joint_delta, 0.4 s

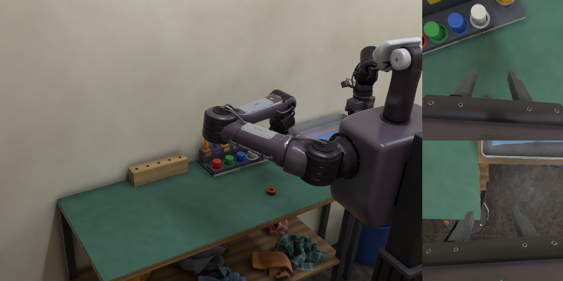R joints 137 53 -130 112 -80 25 132, 446 -278 182, 0 1 -100, 17 -99 -1, 64. L joints 95 34 -95 112 -72 -18 143, 506 55 105, 40 -15 -91, -37 -93 0, 53. Torso joints 664. Base. Camera -765 1017 1038, 76 -43 -49, -47 -88 4

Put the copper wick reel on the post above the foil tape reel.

R496500498500504497501500 L486607483656511468502500 T503 B500500500
